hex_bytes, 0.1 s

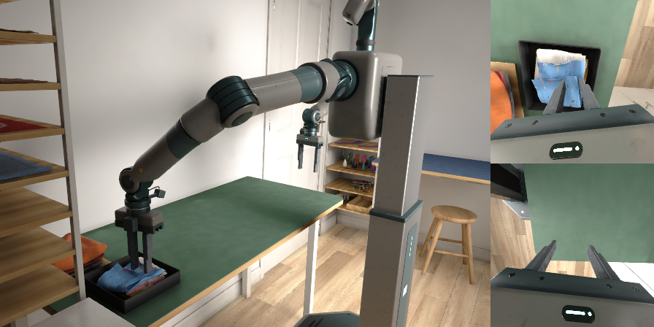R 322 467 1841, 0 100 0, -73 0 68, 80. L -283 547 983, 1 100 0, 92 -1 -39, 34. Base. Camera 1396, 1 24 97, 100 -2 0

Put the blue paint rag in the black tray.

8008008008008008005FB8047FE83B80A7FD809BB4800800800
